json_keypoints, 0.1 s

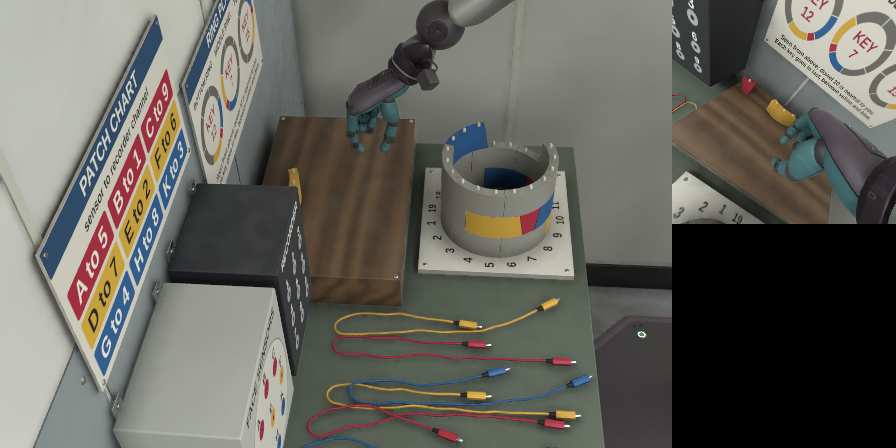R 661 -8 116, 0 11 -99, 99 13 1, 13, tips 16 27 124, 15 67 125, 7 43 74, -10 40 66, -21 39 60. Base. Camera 522 1101 1064, 13 -69 -71, -99 -12 -7
{"arm": {"points": [661.5, -21.6, 235.4, 644.8, -10.1, 116.0, 677.4, -5.7, 116.4], "thumb": [15.5, 27.1, 124.4], "index": [15.0, 66.9, 125.2], "middle": [6.6, 43.1, 74.0], "ring": [-9.8, 40.1, 65.8], "little": [-21.4, 38.9, 59.6]}, "base": [0.0, 0.0, 0.000]}

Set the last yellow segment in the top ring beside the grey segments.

{"arm": {"points": [725.2, -8.5, 228.0, 711.6, -3.7, 107.8, 744.0, 0.7, 108.7], "thumb": [15.4, 26.9, 124.4], "index": [14.8, 66.6, 125.1], "middle": [6.6, 43.2, 74.2], "ring": [-9.8, 39.5, 65.7], "little": [-21.2, 38.9, 59.7]}, "base": [0.1, 0.1, 0.000]}
